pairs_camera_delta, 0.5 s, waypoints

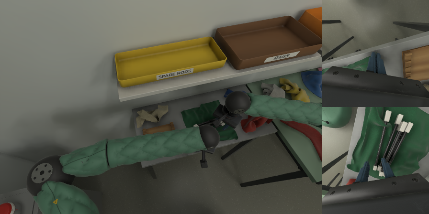R 298 90 757, 2 52 86, -77 -53 34, 35. L 176 202 730, 5 45 89, -96 -24 18, 2. Base. Camera 748, -3 -52 -85

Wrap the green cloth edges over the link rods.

R: position x=+30 y=+13 z=-10 rotation rx=-0.8 ry=-10.7 rz=-17.4 grip=-3 | L: position x=+0 y=+0 z=+0 rotation rx=+0.0 ry=+0.0 rz=+0.1 grip=-2 | base forward=+0 left=+0 turn_left=+0.0
